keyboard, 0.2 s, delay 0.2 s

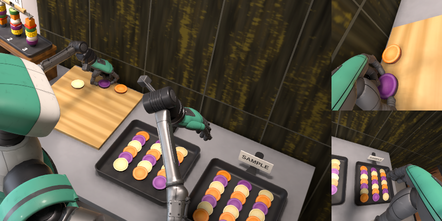R 139 882 828, 0 100 0, 85 0 53, 96, tips 15 -12 123, 21 106 124, 4 106 125, -13 107 122, -28 104 102. L -133 1261 1468, 0 100 1, -97 0 -23, 32, tips 15 -14 111, 15 -78 111, 6 -44 71, -10 -40 63, -21 -39 57. Base. Camera 1278, 7 68 73, 99 -10 0

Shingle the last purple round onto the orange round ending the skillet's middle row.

L> d2 r14 s9 x16 index 0 1 0 middle 0 0 -3 ring 0 -1 -3 little 0 0 -1
